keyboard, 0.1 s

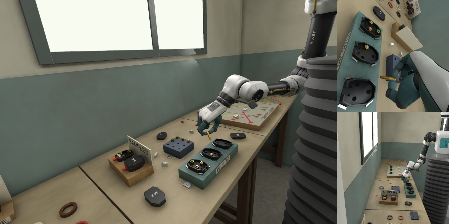R 128 297 597, -16 96 21, -91 -6 -41, 0, tips 18 34 106, 19 56 108, 6 43 67, -10 41 60, -21 40 55. Base. Camera 375, -3 30 95, 100 9 0

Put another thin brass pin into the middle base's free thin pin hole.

> r2 s6 i2 q6 j2
